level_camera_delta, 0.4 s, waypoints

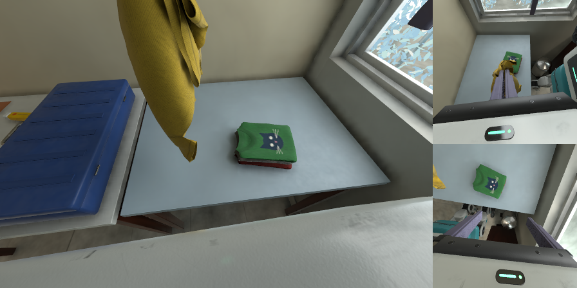R 337 56 247, 0 100 0, 99 0 14, 128. L -107 6 291, 64 74 22, 33 -1 -94, 4. Base. Head -8 55. Camera 1307, 0 82 57, 100 0 0

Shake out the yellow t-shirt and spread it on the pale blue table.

R500500500 L508416512514509481499 B500500500
